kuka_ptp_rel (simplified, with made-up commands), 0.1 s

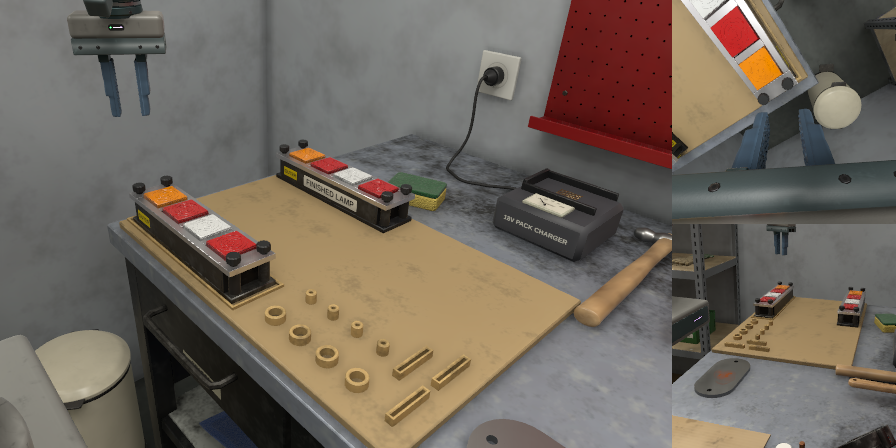R joints -99 49 -81 91 48 82 131, 385 406 191, 1 -1 -100, -89 45 -2, 27. Torso joints 541. Base. Camera 109 -321 415, 60 65 -48, 75 -66 5

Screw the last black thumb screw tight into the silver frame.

PTP_REL {A1 0.07, A2 0.13, A3 0.14, A4 -0.10, A5 0.11, A6 -0.06, A7 0.08}
